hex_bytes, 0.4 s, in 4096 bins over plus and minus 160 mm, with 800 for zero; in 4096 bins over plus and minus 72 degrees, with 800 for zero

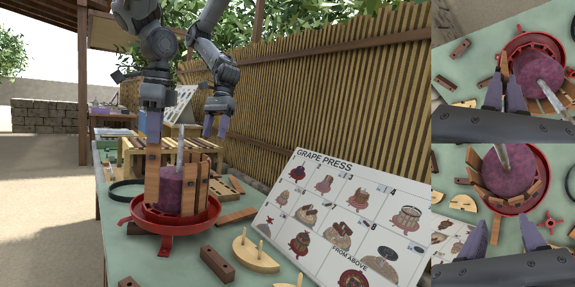R 4 112 790, -15 93 -34, -77 11 63, 53. L -137 102 581, 0 100 0, 5 0 100, 11. Base. Camera 396, 2 18 98, 100 -9 0

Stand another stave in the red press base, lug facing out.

59B4FCA4479A6FE8D46F261796F9D6800800800FFF800800800
